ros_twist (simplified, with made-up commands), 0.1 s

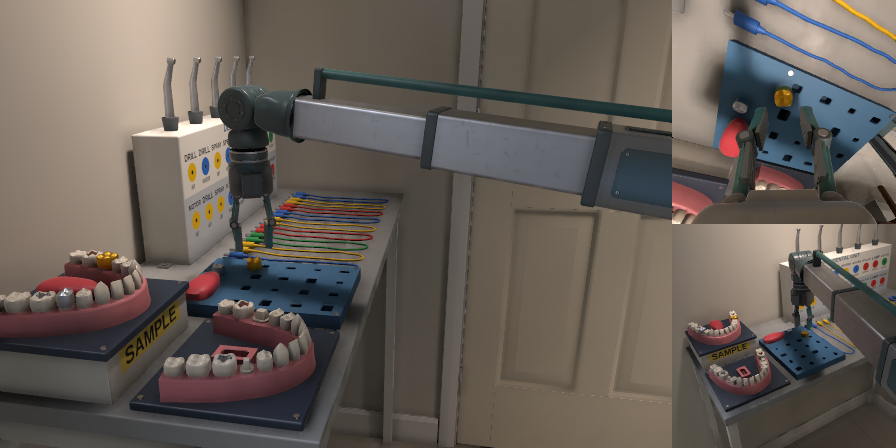R 862 -195 929, 0 0 -100, -91 -42 0, 39. Base. Camera 538 674 1241, 19 -94 -30, -98 -20 -1

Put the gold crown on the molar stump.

twist: {linear: {x: -0.002, y: 0.002, z: -0.011}, angular: {x: 0.00, y: 0.00, z: 0.00}}
gripper: {position: 0.039}
cmd_vel: {linear: {x: 0.000, y: 0.000}, angular: {z: 0.00}}
